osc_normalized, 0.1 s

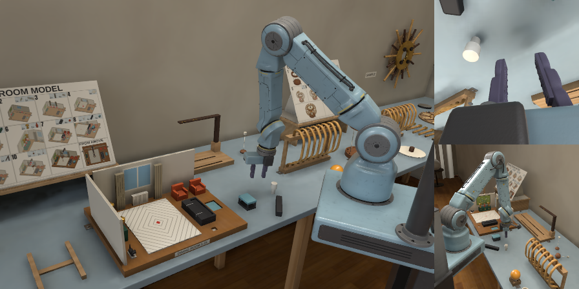R 403 -122 65, 5 -3 -100, 85 53 3, 33. Base. Camera 176 1079 702, 30 -87 -40, -93 -35 7

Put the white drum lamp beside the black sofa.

[-0.111, -0.072, -0.003, 0.010, 0.025, -0.048, 0.08, 0.000, 0.000, 0.000]
